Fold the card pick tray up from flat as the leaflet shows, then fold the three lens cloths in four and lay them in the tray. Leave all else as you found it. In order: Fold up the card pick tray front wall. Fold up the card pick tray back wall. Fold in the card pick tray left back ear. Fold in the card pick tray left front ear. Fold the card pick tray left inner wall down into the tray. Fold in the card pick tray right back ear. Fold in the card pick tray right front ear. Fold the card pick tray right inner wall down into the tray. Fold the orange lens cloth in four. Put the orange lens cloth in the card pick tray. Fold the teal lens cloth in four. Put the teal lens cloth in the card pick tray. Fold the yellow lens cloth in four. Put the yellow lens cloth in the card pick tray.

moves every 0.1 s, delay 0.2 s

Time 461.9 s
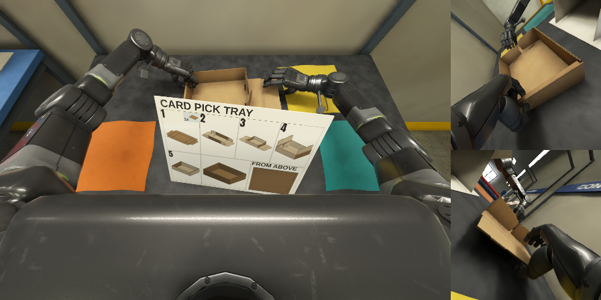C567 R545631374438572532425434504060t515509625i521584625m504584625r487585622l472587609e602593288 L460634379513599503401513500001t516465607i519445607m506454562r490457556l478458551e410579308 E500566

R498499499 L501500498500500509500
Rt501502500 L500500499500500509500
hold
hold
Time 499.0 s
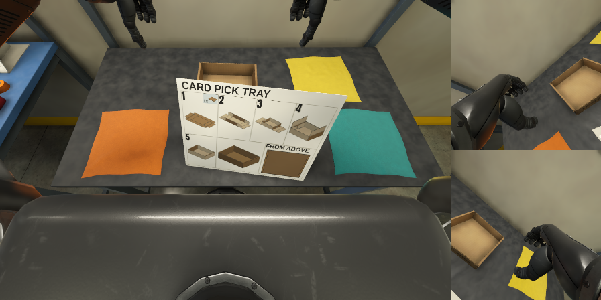C567 R543563359499599516486484598063t515508624i521586625m504586625r487587621l472589609e619537294 L449564358503599516486516402063t515492624i521414625m504414625r488413622l472411609e381549294 E500566

B451540500
B456536500
B462531500
B469525500
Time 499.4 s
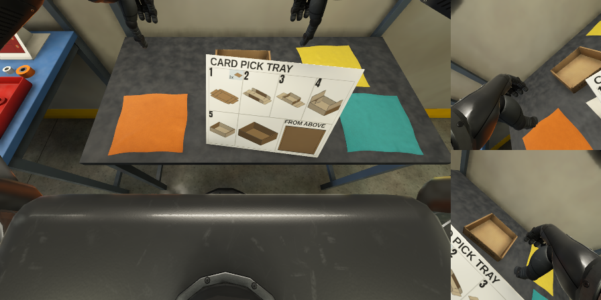C567 R544563360499599516486484598063t515508624i521586625m504586625r487587621l472589609e619537295 L450564359503599516486516402063t515492624i521414625m504414625r488413622l472411609e382549295 E500566

B479517500
B490508500
hold
hold
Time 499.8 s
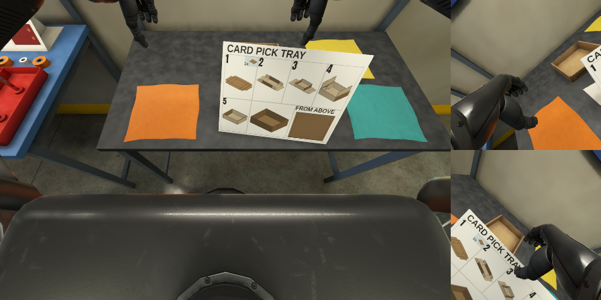C566 R544563360499599517486483598063t515508624i521586625m504586625r487587621l472589609e619537294 L450564360503599516486517402063t515492624i521414625m504414625r488413622l472411609e381549295 E500566

hold
hold
hold
hold
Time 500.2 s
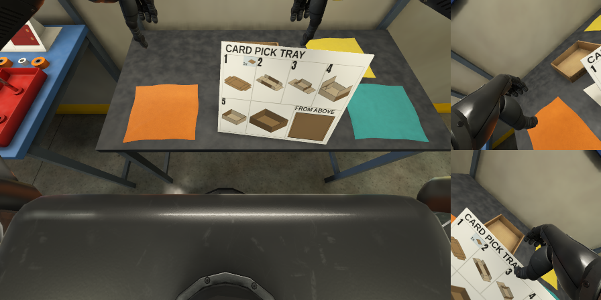C567 R544564359498599516486484598063t515508624i521586625m504586625r487587621l472589609e616537291 L450564359502599516486516402063t515492624i521414625m504414625r488413622l472411609e379549292 E500566

hold
hold
hold
hold
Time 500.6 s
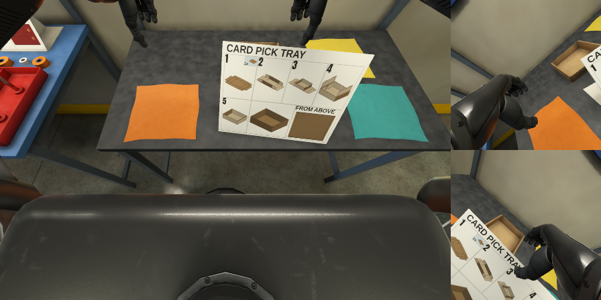C567 R544563360499599516486484598063t515508624i521586625m504586625r487587621l472589609e617537292 L450564359503599516486516402063t515492624i521414625m504414625r488413622l472411609e380549293 E500566

hold
B500504500
B500512500
B500524500
B501535500
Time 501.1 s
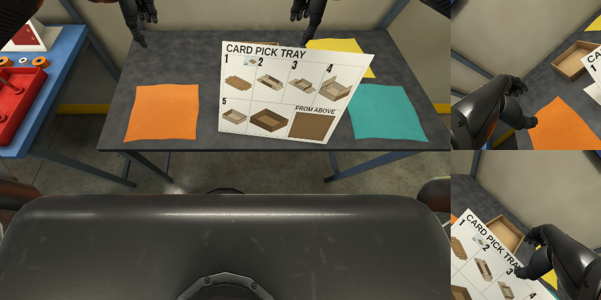C567 R544563360498599516486484598063t515508624i521586625m504586625r487587621l472589609e616537292 L450564359502599516486516402063t515492624i521414625m504414625r488413622l472411609e379549293 E500566

B501545500
B501553500
B500559500
B501562500
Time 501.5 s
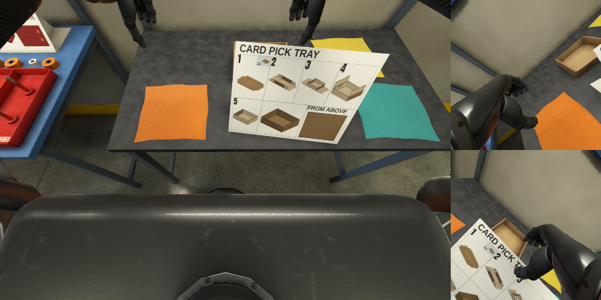C567 R543563360498599516486484598063t515508624i521586625m504586625r487587621l472589609e615537292 L449564359502599516486516402063t515492624i521414625m504414625r488413622l472411609e378549292 E500566

B501562500
B501561500
B500557500
B501551500
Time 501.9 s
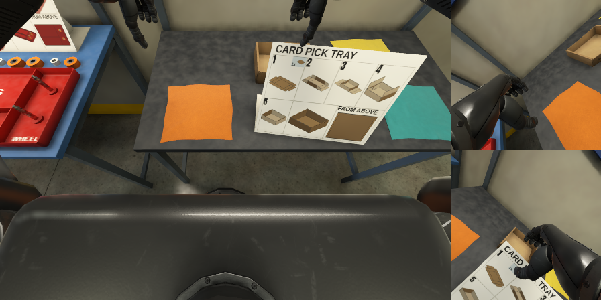C567 R544563360499599516486484598063t515508624i521586625m504586625r487587621l472589609e617537292 L450564359503599516486516402063t515492624i521414625m504414625r488413622l472411609e380549293 E500566

B501544500
B501534500
B500523500
B500512500
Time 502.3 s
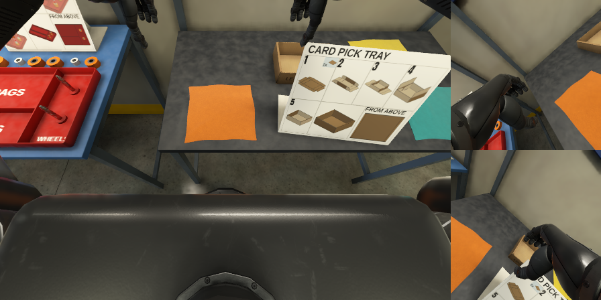C567 R544563360499599516486484598063t515508624i521586625m504586625r487587621l472589609e618537292 L450564359503599516486516402063t515492624i521414625m504414625r488413622l472411609e381549293 E500566

hold
hold
hold
hold
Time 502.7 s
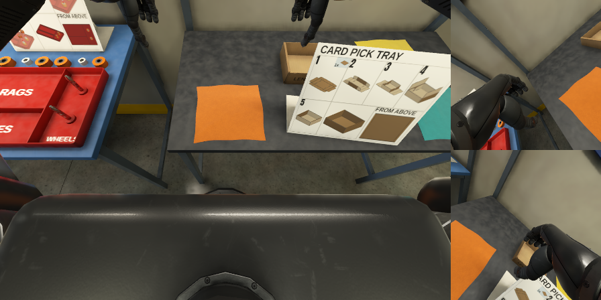C567 R545563360499599516486484598063t515508624i521586625m504586625r487587621l472589609e619537291 L451564359503599516486516402063t515492624i521414625m504414625r488413622l472411609e381549293 E500566

hold
hold
hold
hold
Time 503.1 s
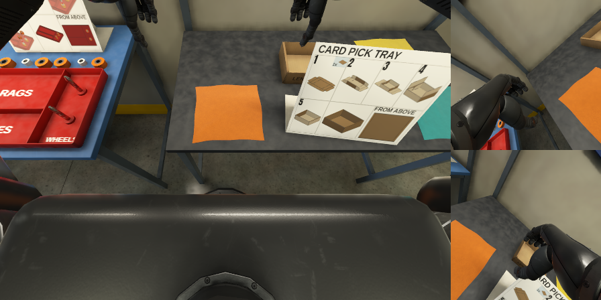C567 R544563360499599516486484598063t515508624i521586625m504586625r487587621l472589609e617537292 L450564359503599516486516402063t515492624i521414625m504414625r488413622l472411609e379549292 E500566

R486507497499500502500 L511507497499499499500
R470515496498501503500 L521516496498498498500
R458522495497501504500 L528522495497498497500
R460523496496501504500 L527524496497497497500
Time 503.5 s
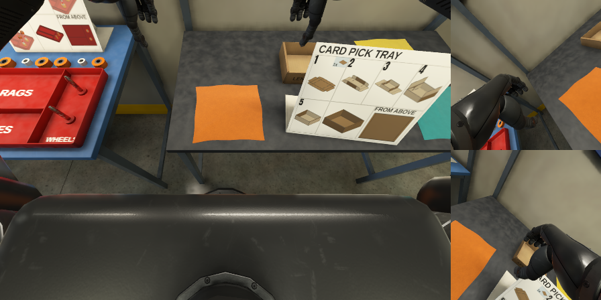C567 R543564360498599516486484598063t515508624i521586625m504586625r487587621l472589609e616537293 L451565359503599516486516402063t515492624i521414625m504414625r488413622l472411609e380549293 E500566

R473532497 L523533496496498498500
R488542497497501501500e494515507 L519542496497498499500
R498549497497500501500 L515547496497498499500
R500550498497500501500 L515549496498498499500
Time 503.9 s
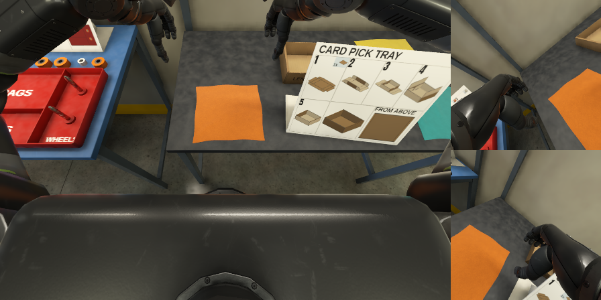C567 R528574358493599511488488599063t515508624i521586625m504586625r487587621l472589609e609541301 L461575358506599511490512401063t515492624i521414625m504414625r488413622l472411609e386554298 E500566

R500550498497500500500 L514549496497498500500e508521503
R499551498498501500500 L514550497497499500500
R499551498498501500500 L513549497497499500500
R499551498498501500500e497523500 L513550496498498500500
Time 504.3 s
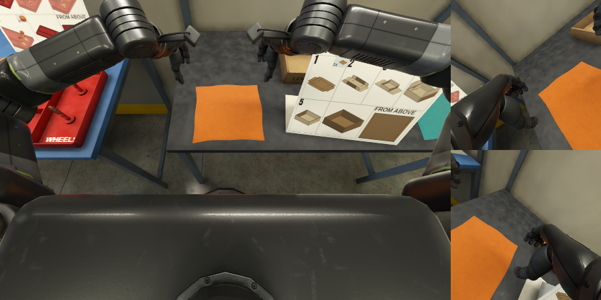C567 R527593357493600507488492599063t515508624i521586625m504586625r487587621l472589609e608549301 L466594357506600507493508401063t515492624i521414625m504414625r488413622l472411609e388562300 E500566

R499550498497500500500e496521500 L514549496498498500500
R499550498497500500500e495522500 L514549496498498499500
R500550498497500500500e495524499 L514549497497498499500
R499548498e494524499 L513548497
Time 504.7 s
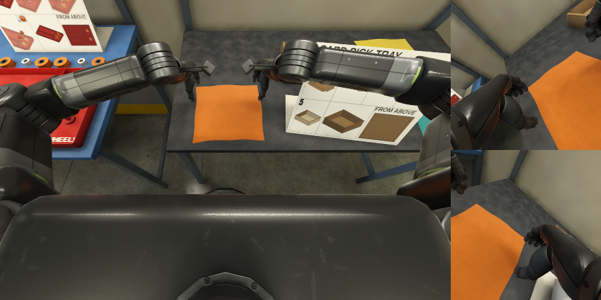C567 R527613357493600504489496599063t515508624i521586625m504586625r487587621l472589609e607558302 L472613355506600504495504400063t515492624i521414625m504414625r488413622l472411609e393572300 E500566

R499538499499501501500e495519499 L508537498499499500500
R500527499 L503526498
R500519499500500500500 L500519499
R500516499 L500517499500500500500
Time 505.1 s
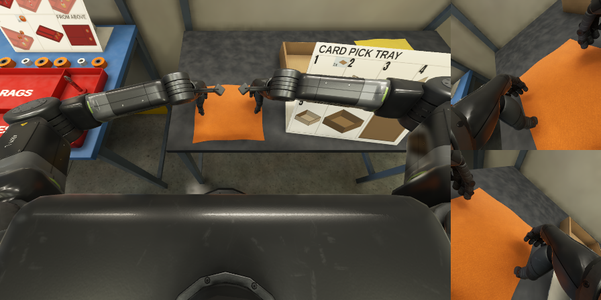C567 R527631356493600500489499599063t515508624i521586625m504586625r487587621l472589609e605567301 L476631354507600501496501400063t515492624i521414625m504414625r488413622l472411609e398580300 E500566

R499511499 L500511499
hold
hold
hold
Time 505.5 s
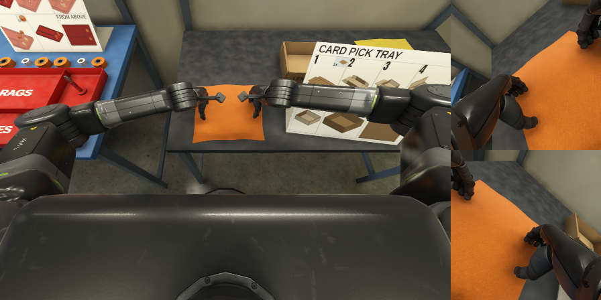C567 R527638356493600500489499599063t515508624i521586625m504586625r487587621l472589609e604570301 L477638354507600500497501400063t515492624i521414625m504414625r488413622l472411609e399584299 E500566

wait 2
R500501499 L500500499
R500502499 L500502499
R500503499 L500503499
R500502499 L500503499
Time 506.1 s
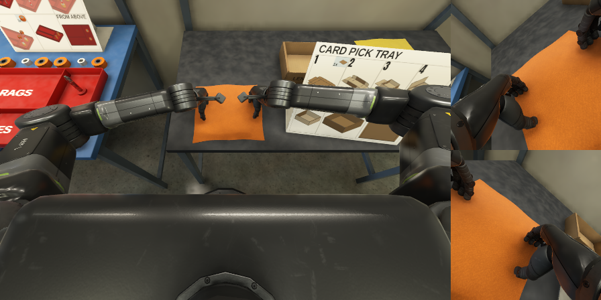C567 R527639356493600500489499599063t515508624i521586625m504586625r487587621l472589609e604571301 L477639354507600501497501400063t515492624i521414625m504414625r488413622l472411609e399584299 E500566

R499502499 L500503499
R499502499 L500503499
R499503499 L500503499
R500503499t500502500i500498500m500498500r500498500l500499500 Lt500498500i500502500m500502500r500502500l500501500
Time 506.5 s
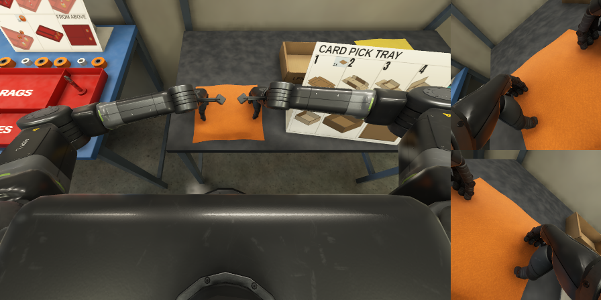C567 R527640356493600500489499599063t515508624i521586625m504586625r487587621l472589609e603571301 L477640355507600501497501400064t515493624i521414625m504414625r488413622l472411609e399584299 E500566

Rt501509500i500496500r500494500l500494500 Lt501491500i499505500r500507500l500507500
Rt501517499i500492500m500496500 Lt501481499i499510500m500505500
Rt502522498i500490499m500494500r500495500l500496499 Lt502475497i499512499m500506500r500505500l500505500
Rt501519498i500491499m500493500r500495500l500496500 Li500510499m500507500r500505500l500504500
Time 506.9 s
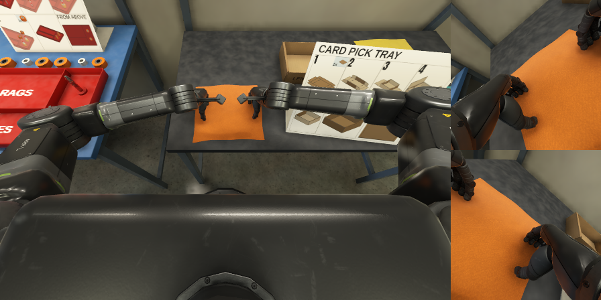C567 R526640357493600500489499599059t515510624i521583625m504585625r487583621l473584610e603572301 L477640355507600501497501400059t515490624i521418625m504415625r488417622l473416610e399584299 E500566

Rt500508499i500494499m500493500r500493500l500494500 Lt500491499i500507500m500508500r500508500l500508500
Rt500501500i500497500m500494500r500493500l500493500 L500503498t500500501i500503500r500508500
Rt500495501i500500501m500497501r500497500l500497500 Lt499505501i500499500m500503500r500503500l500503500
Rt499489502i500504501m500501501r500503500l500503500 Lt499512502i500494501m500498501r500496500l500496500
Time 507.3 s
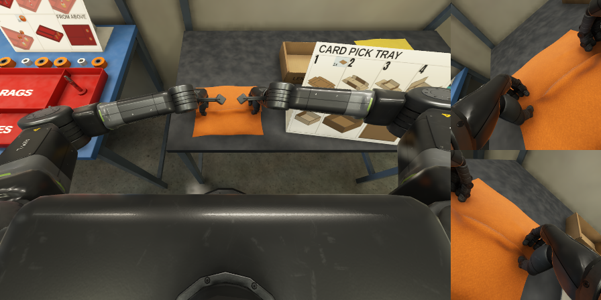C567 R526640357493600501489498599031t516530622i521573624m504578624r487576621l473578609e603572301 L477640355507600501497502400027t516469622i521430625m504423624r488425622l472424609e399585299 E500566

Rt499486502i500507501m500503502r500506500l500506500 Lt499515502i501491501m500496501r500493500l500493500
Rt499487501m500504501l500505500 Lt499515501m500496501r500494500l500494500
Rt499488501 Lt500514501i500495500m500496501
Rt500490501m500504501 Lt500513501m500496501
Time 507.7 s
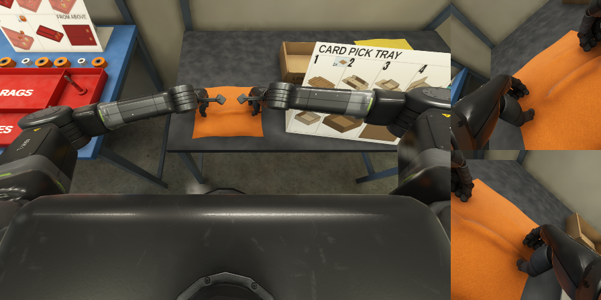C567 R526640357493600501489498599041t515521624i521578626m504577625r487578621l473580609e603572301 L477640355507600501497502400039t515477624i521423626m504423625r488422622l472420610e399585299 E500566

Rt500492500 Lt500510501i500499500
Rt500499500m500502501r500498500l500498500 Lt500502501m500499501r500502500l500501500
Rt500511499i500495499m500498500r500494500l500494500 L499503498t501489500i500505500m500502500r500506500l500506500
Rt501525496i500489498m500495499 Lt502475496i500511499m500506499
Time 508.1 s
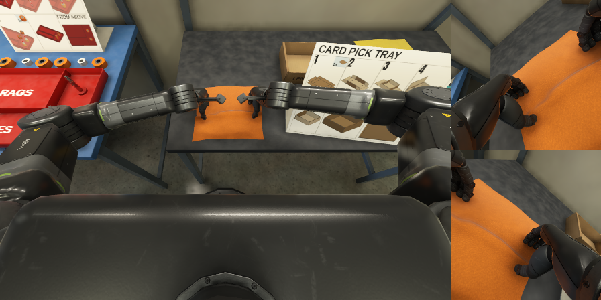C567 R526640357493600500489499599053t515511625i521579626m504579625r487580621l473582609e603572301 L477640355507600501497501400053t515488624i521420625m504420625r488421622l472418610e400584299 E500566

Rt503537490i500483496m500491498 Lt503462490i499518497m500510498
Rt503532490i500484497m500490498r500496500l500496500 Lt503466489i499518496m500512498r500504500l500504500
Rt501514496i500491499m500492500r500494500l500494500 Lt501485495i500511497m500509499r500507500l500507500
Rt499496503i500498501r500492500l500492500 L499502498t499504503i500502500m500505500r500508500l500508500
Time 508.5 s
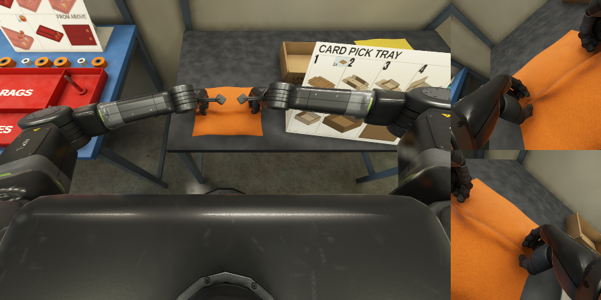C567 R526640357493600501489499599014t517540619i521565623m504573623r487574621l473576609e603572301 L477640355507600501497501400013t517459619i521435624m504428624r488426622l472424610e399585299 E500566

R500502498t498489506i500501501m500497501r500492500l500493500 Lt499509505i500500501m500503501r500507500l500507500
Rt498489505i500502501m500498501r500494500l500494500 L500503498t498510504i500499501r500505500l500505500
Rt499492503i500502501r500496500l500496500 Lt499508503r500504500l500504500
Rt500494502i500502501l500497500 Lt499506502i500498501l501503500
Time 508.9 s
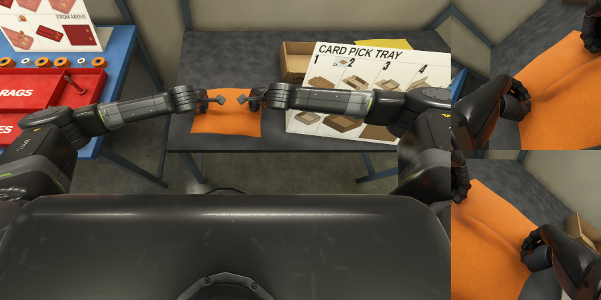C567 R526640357493600501489498599007t516541620i521561623m504566623r487565621l473567609e603572301 L477640355507600501497502400007t516459621i520439623m504435623r488435622l472433610e399585299 E500566

R500503498t500495502i500502501m500501502r500498500 Lt500505502m500499502
Rt500495502 L499504498i500498501
Rt499493502i500504501m500503502r500502500l500502500 L499504498t500507502i501496501m500497502r499498500l500498500
Rt499488502i500507501m500507502r500508500l500508500 Lt499511502i501493501m500494502r499492500l499492500
Rt499485502i500509501m500509502r500511500l500510500 Lt499514501i500491500m500491501r500490500l500489500
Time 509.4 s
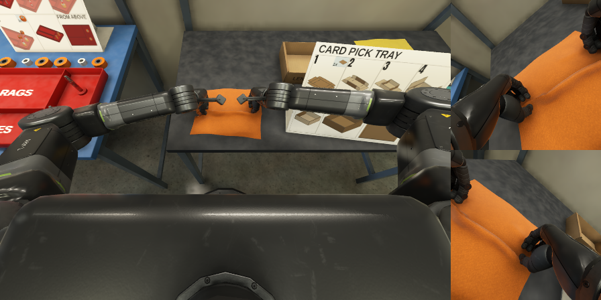C567 R526640357493600501489498599012t516536623i521563624m504564624r487561621l473564609e603572301 L477640355507600502497502400013t516465623i520437625m504436624r488438622l473437610e400585299 E500566

Rt499485502i500508501m500509502r500509500l500509500 L499504498t499514501i500492500m500491501r500491500
R501503499t500483502i500507501m500510502 L499503498t500513501m500492501l500495499
Rt500482502i501507501m500510502 Lt500511501i500499500m499494501
Rt500482502i501506500m499510502 Lt500509501m499495501l500499500
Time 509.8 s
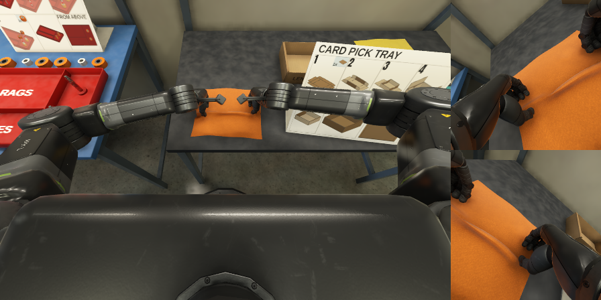C567 R526640357493600501489498599022t515532623i521569625m504567624r487572621l473574609e603572301 L477640355507600501497502400031t515474623i521427625m504429624r487428622l473426610e399585299 E500566

Rt500483501i501505500 Lt499507501
Rt500485501i500501500m499507502 Lt500502501r500502500l500502500
Rt499486501i500498500 Lt500492499i500503500m500501500r500504500l500505500
Rt500501501m500502501r500496500l500496500 Lt501483497i500507499m500504499
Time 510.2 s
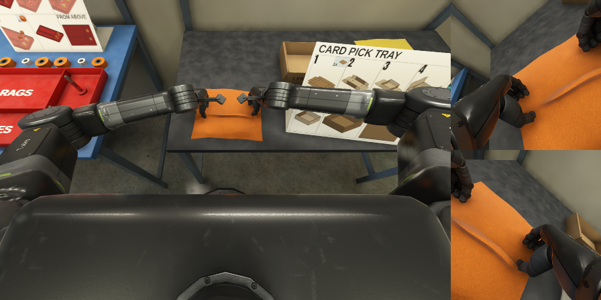C567 R526640357493600501489498599038t516521624i522576625m504573625r487573621l473575609e603572301 L477640355507600501497501400039t515481624i521427625m504426625r487427622l472424609e399585299 E500566

Rt500513498i499494499m500498500 Lt502477494i500510498m500506499
R501503498t501522495i499490498m500495499 Lt501485497i500507499r500502500l500502500
Rt502525492i499488497m500493498r500498500l500498500 Lt500495500m500504501r500504500l500503500
Rt502521493i500489497m500492499r500498500l500497500 Lt499504502i500500501r500504500l500504500
